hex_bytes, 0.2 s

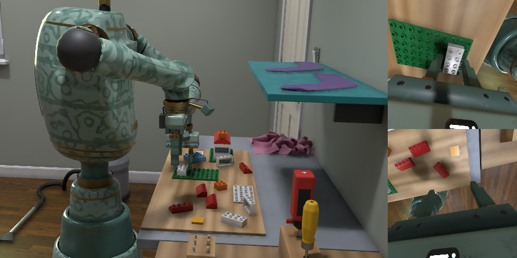R -37 362 1099, 1 100 0, -6 0 -100, 75. L -27 509 1431, 1 100 1, -100 1 9, 42. Base. Camera 551, 1 25 97, 100 -2 0

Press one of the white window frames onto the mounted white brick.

80080080080080080051778C7657057FF7FF7769F0800800800
